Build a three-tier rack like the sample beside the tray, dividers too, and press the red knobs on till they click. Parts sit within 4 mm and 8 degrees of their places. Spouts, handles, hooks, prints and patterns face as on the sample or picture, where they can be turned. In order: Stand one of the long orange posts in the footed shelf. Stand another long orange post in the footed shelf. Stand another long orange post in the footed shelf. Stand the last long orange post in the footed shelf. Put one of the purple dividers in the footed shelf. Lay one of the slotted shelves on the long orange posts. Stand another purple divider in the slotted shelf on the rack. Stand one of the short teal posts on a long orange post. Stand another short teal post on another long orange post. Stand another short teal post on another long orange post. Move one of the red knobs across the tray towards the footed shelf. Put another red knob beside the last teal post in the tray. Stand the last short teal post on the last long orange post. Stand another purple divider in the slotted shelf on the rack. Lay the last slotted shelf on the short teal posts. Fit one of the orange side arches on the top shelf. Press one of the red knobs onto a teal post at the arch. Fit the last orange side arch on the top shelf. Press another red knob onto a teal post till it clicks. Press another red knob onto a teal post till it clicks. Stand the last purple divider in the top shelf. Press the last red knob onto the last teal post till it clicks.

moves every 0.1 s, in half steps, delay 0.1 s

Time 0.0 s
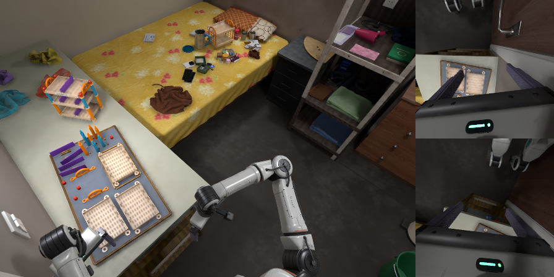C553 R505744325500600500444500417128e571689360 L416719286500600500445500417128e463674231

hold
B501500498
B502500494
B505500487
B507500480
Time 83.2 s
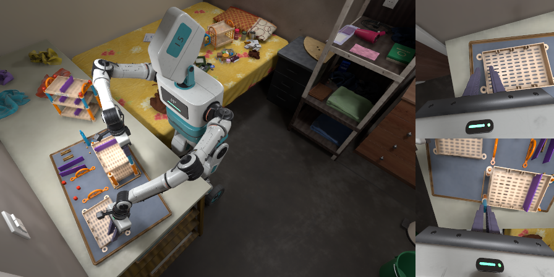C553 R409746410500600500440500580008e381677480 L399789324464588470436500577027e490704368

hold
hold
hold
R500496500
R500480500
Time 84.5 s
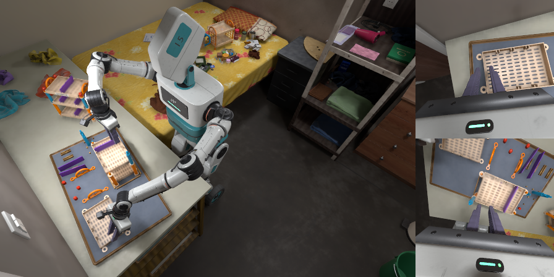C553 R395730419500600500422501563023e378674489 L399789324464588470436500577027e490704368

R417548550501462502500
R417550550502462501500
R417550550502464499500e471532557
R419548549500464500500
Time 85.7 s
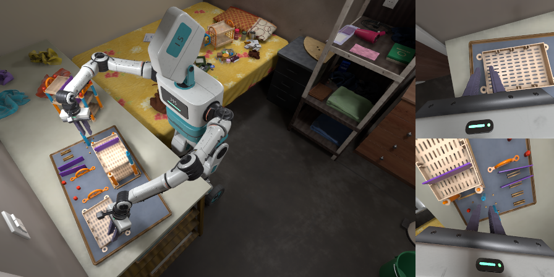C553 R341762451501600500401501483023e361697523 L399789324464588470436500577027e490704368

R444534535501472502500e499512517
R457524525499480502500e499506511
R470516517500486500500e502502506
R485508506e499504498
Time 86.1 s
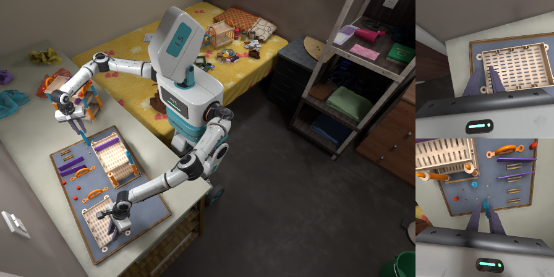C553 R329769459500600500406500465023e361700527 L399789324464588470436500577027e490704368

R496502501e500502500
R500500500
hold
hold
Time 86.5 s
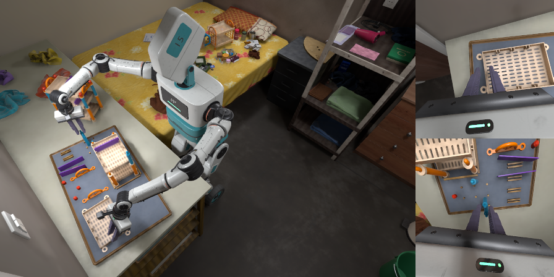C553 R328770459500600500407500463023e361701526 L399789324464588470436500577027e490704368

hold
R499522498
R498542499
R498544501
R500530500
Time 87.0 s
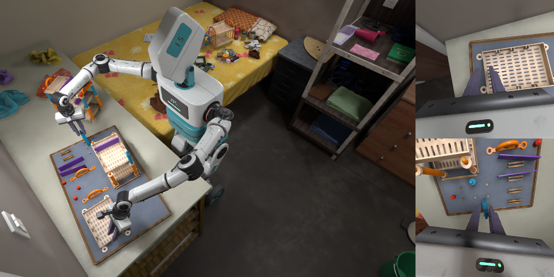C553 R328774459500600500407500463023e361702526 L399789324464588470436500577027e490704368

R502516499
hold
hold
hold
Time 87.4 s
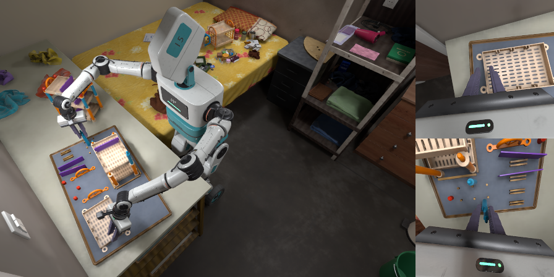C553 R328778459500600500407500463023e361704526 L399789324464588470436500577027e490704368

R500500500498500501477
hold
hold
hold
hold
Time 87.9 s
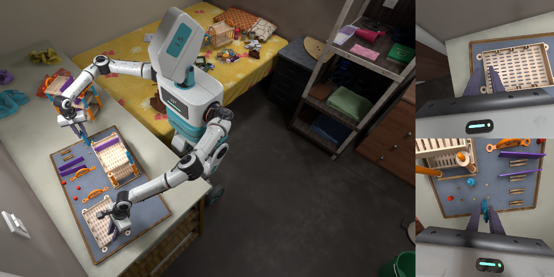C553 R328778459500600499407500463023e361704527 L399789324464588470436500577027e490704368

hold
R500490500
R500470500
R504448499500502500500
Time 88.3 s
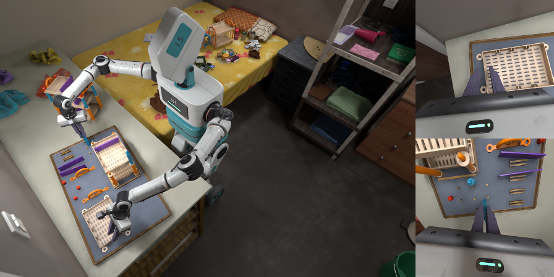C553 R328778459500600500407500463008e361704527 L399789324464588470436500577027e490704368

R511432501502504499500
R525424501502508499500
R546424501500510500500
R565430502500512500500
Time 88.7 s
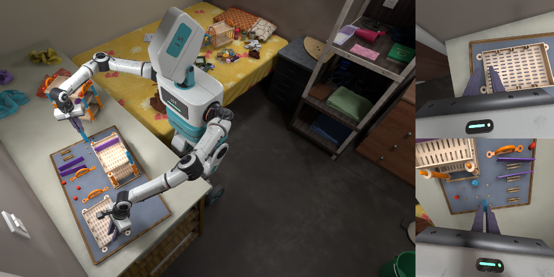C553 R331764459500600500406500466008e361699528 L399789324464588470436500577027e490704368

R575436501500512500500e507470517
R581444499502512499500e508470512
R585450500501512498500
R589454499499512498500
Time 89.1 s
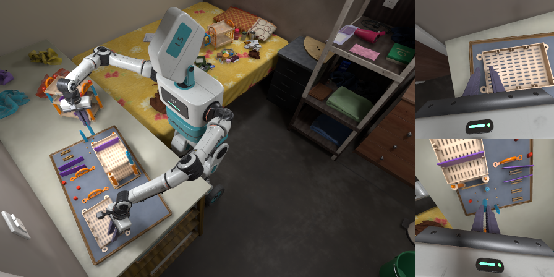C553 R346750459499600500403499475008e363693532 L399789324464588470436500577027e490704368

R591458498499512498500
R585466500501512498500
R575474499501510498500
R558486500499508498500
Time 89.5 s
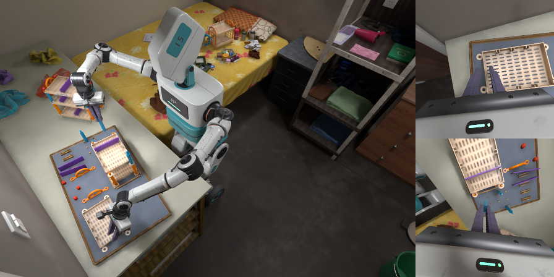C553 R365741459499600500401499484008e364689532 L399789324464588470436500577027e490704368

R539502499499506498500
R521508500
R506506500
hold
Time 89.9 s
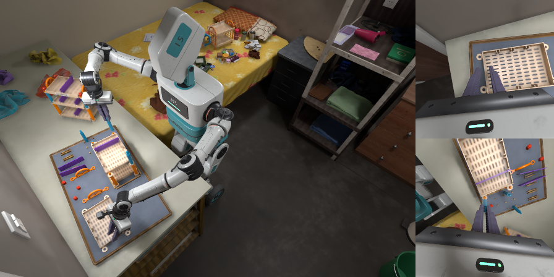C553 R375740459499600500401499489008e364687532 L399789324464588470436500577027e490704368

hold
hold
hold
R501508489
R501514483
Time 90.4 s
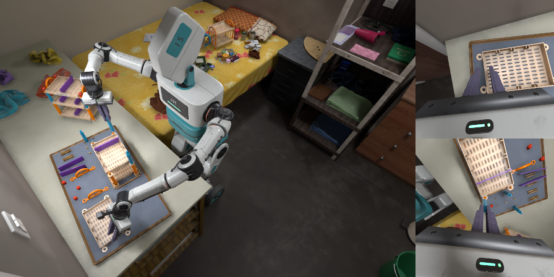C553 R375740459500600500401500489008e364688532 L399789324464588470436500577027e490704368

R500516487
R501516496
R500518500
R501522502
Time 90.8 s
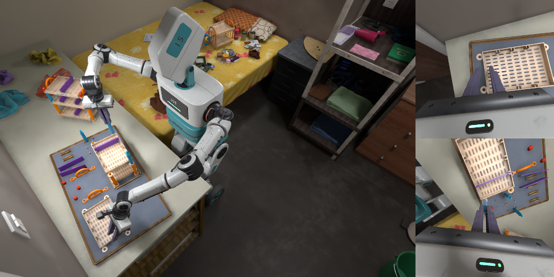C553 R375743456500600500401500489008e364688530 L399789324464588470436500577027e490704368

R501528502e499504504
R498530501
R498532501
R500532500
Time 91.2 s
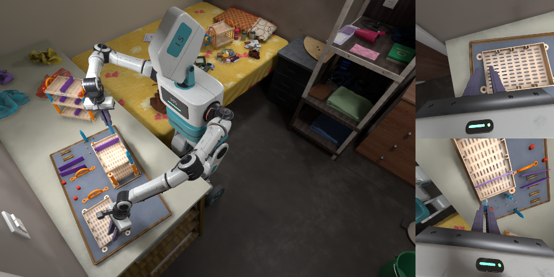C553 R375747456499600500401499488008e364689530 L399789324464588470436500577027e490704368

R500532500
R498530501
R498518501
R499504502
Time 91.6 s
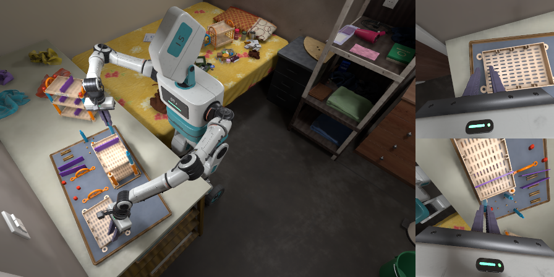C553 R375747456499600499401499489008e364689530 L400789324464588470436500577027e490704368

R499502502
hold
hold
hold
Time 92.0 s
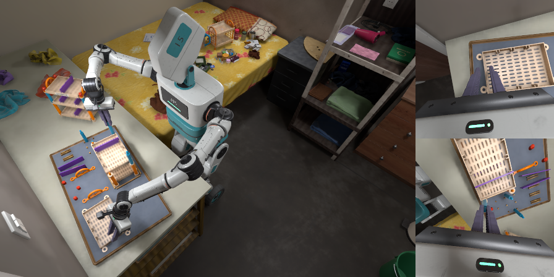C553 R375747456499600499401499488008e364689530 L399789324464588470436500577027e490704368

R500502500502500499515
hold
hold
hold
hold
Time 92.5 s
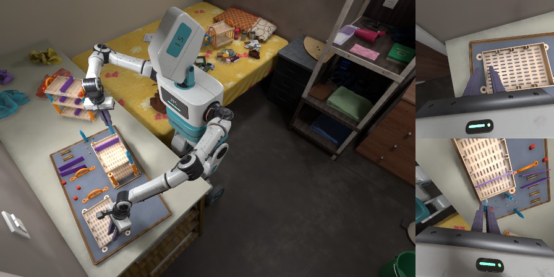C553 R375747456500600500401500488018e364689530 L399789324464588470436500577027e490704368

hold
R500496500
R500480500
R500460500
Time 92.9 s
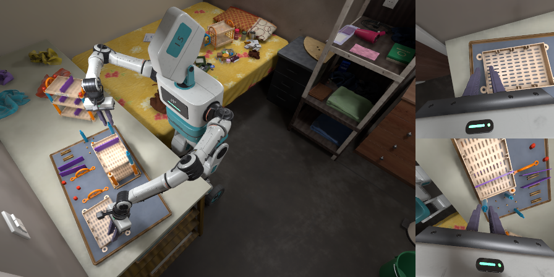C553 R375746456500600500401500488023e364689530 L399789324464588470436500577027e490704368

R500440500
R495430497
R472456491
R452494485e501496489
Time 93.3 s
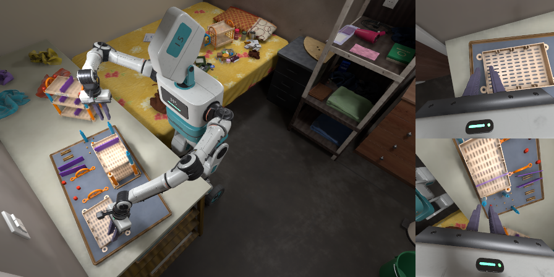C553 R374733456500600500401500488023e365685529 L399789324464588470436500577027e490704368

R441540482e495512491
R442568481
R445582483
R447584484
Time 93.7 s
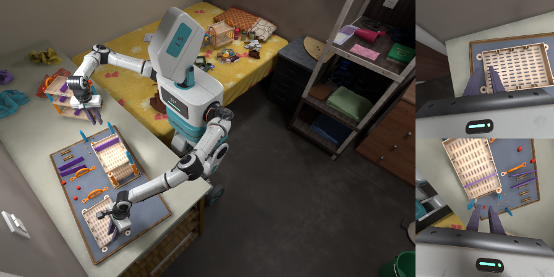C553 R362743452500600501401500488023e364687526 L399789324464588470436500577027e490704368

R447582484
R449580484
R456572486
R463560488
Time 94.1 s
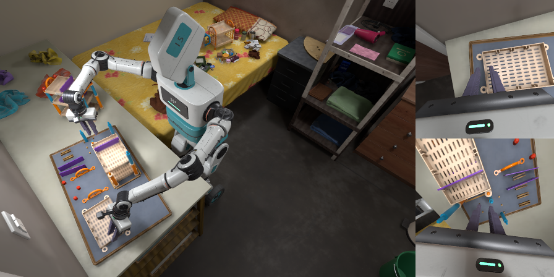C553 R350761449500600501401500488023e362695523 L399789324464588470436500577027e490704368

R472544491
R482528495
R491514497
hold
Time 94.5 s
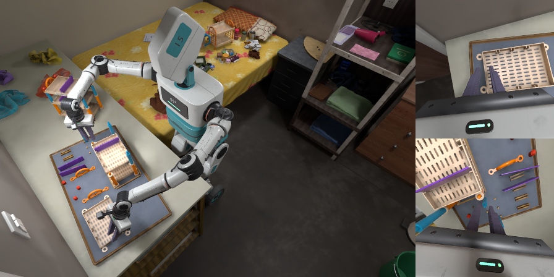C553 R345769447500600500401500488023e361699521 L399789324464588470436500577027e490704368

hold
hold
hold
R502520499e500500500
R502542499
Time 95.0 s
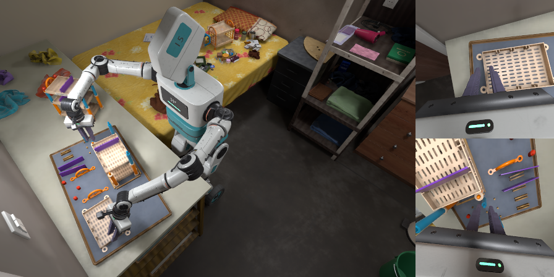C553 R345770447500600500401500488023e361700520 L399789324464588470436500577027e490704368

R502544499
R500532500
R500516500
hold
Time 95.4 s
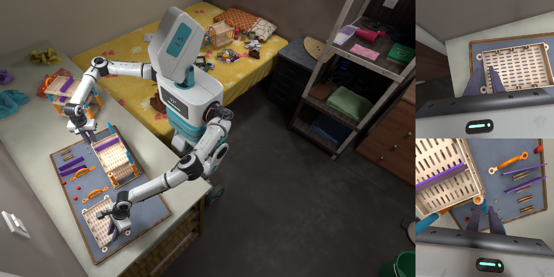C553 R345778447500600500401500488023e361702520 L399789324464588470436500577027e490704368

hold
hold
R500500500500500500477
hold
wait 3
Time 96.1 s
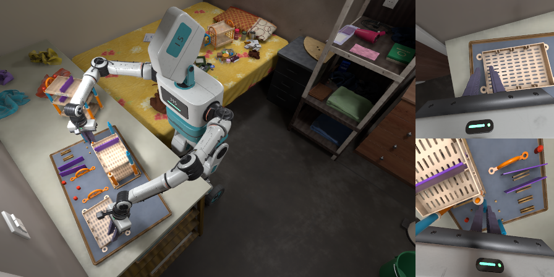C553 R345778447500600500401500488009e361702520 L399789324464588470436500577027e490704368

hold
R500488500
R500468500
R500444500
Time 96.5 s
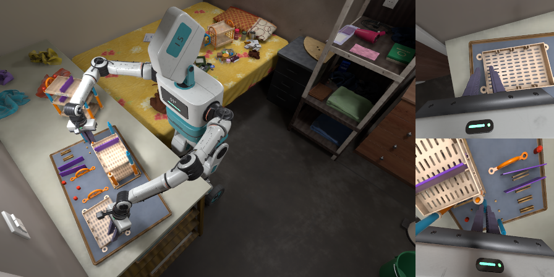C553 R345776447500600500401500488008e361702520 L399789324464588470436500577027e490704368

R499420502
R495404506
R494396508
R497394505
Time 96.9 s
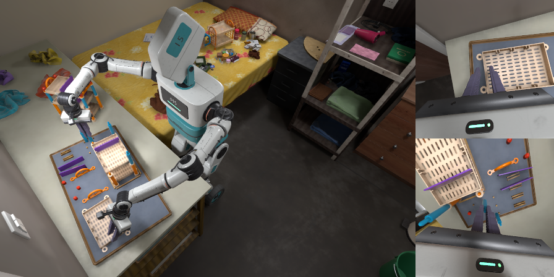C553 R345758448500600500401500489008e362696521 L399789324464588470436500577027e490704368

R503394497e513452486
R519408478
R539428449
R558452427
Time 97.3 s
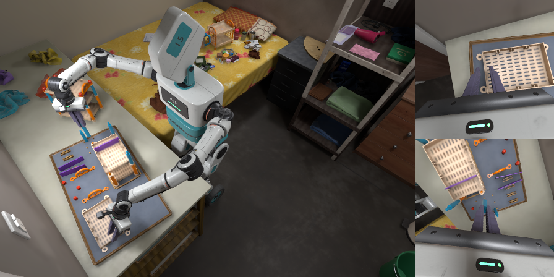C553 R347737445500600500401500488008e364687518 L399789324464588470436500577027e490704368

R565472416
R566484414
R568490413
R568494413
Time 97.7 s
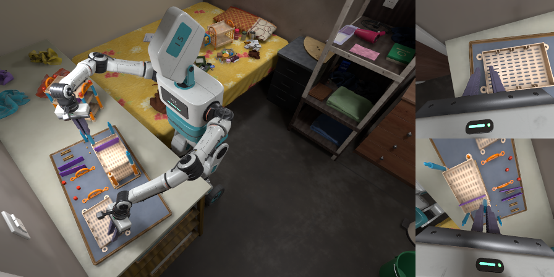C553 R361731427500600501401500488008e369682501 L399789324464588470436500577027e490704368

R568496413
R568500413
R568508413
R558520422
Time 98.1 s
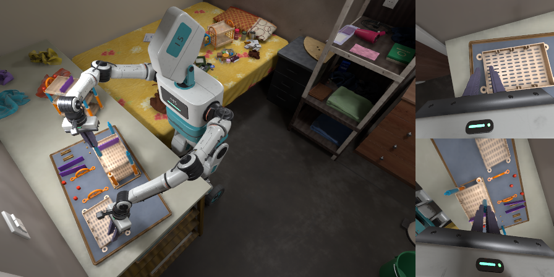C553 R376731408500600501401500488008e378680483 L399789324464588470436500577027e490704368

R546532438
R530538460
R515536479
R504526493
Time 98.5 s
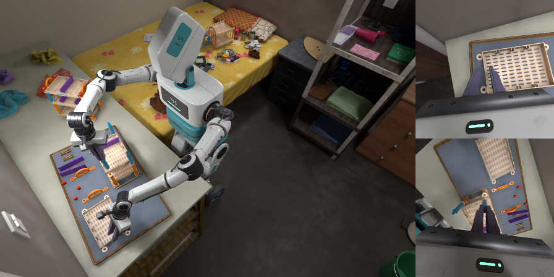C553 R385737396500600501401500488008e387684470 L399789324464588470436500577027e490704368

R502512499e497498505
hold
hold
hold
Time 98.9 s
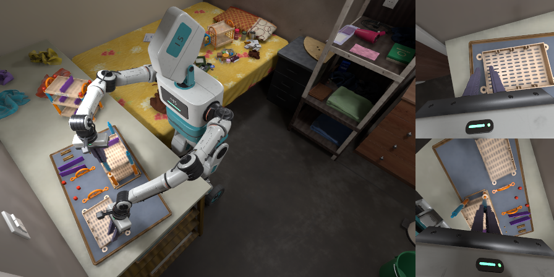C553 R386740396500600500401500488008e387684470 L399789324464588470436500577027e490704368

hold
R501506489
R503514480
R502518485
R500516494
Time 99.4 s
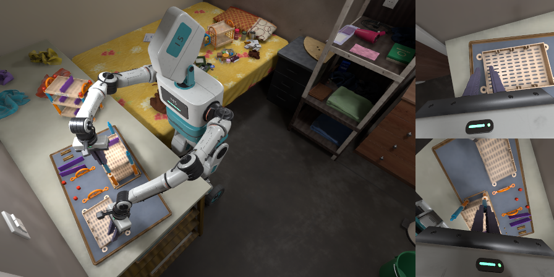C553 R386742393500600501401500489008e388685468 L399789324464588470436500577027e490704368

R500518500
R499522502
R498528501
R498532501
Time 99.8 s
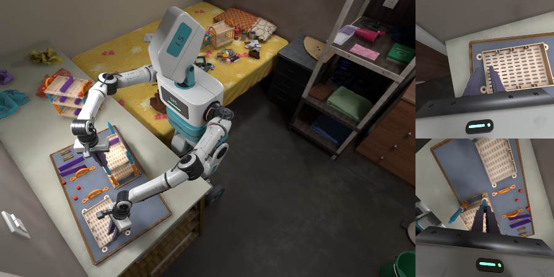C553 R386744393500600499401500488008e388687468 L399789324464588470436500577027e490704368

R498536501
R499536502
R499532502
R498530501
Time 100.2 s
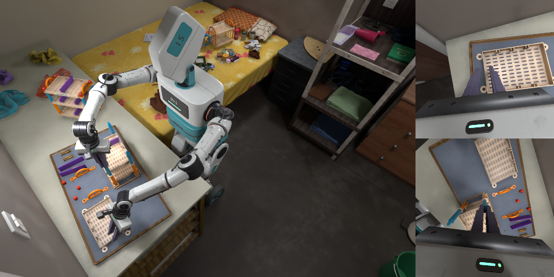C553 R386747393499600499401499488008e387688468 L400789324464588470436500577027e490704368

R498518501
R498506501
R498502501
hold
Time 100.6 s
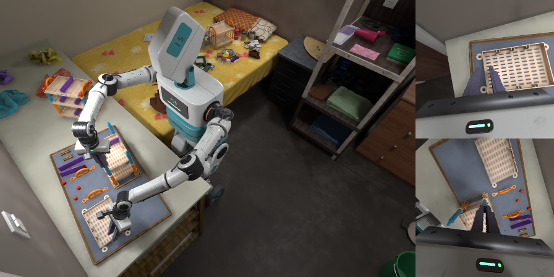C553 R386747393500600500401500488008e387688467 L399790324464588470436500577027e490704368

R499502502500500500500
hold
hold
R498502501500500500519
